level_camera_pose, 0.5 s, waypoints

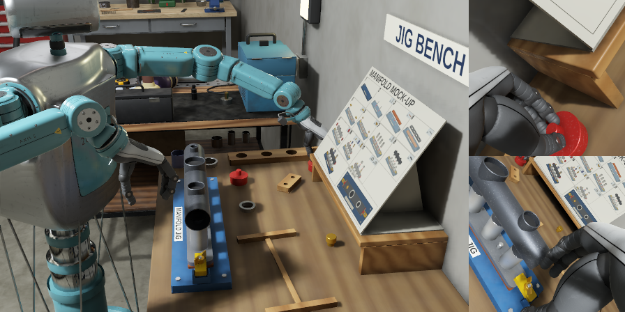R -181 497 874, 1 100 0, 90 -1 44, 51, tips 15 13 124, 21 80 125, 4 79 125. L 256 671 1405, 0 100 0, -97 0 24, 7, tips 15 -34 124, 21 -58 125, 4 -54 125. Base. Camera 713, 0 43 90, 100 1 0
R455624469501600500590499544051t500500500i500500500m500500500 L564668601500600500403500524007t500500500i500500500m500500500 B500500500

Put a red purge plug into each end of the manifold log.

L553654597500600500405500530000t502485495i500510497m500505498
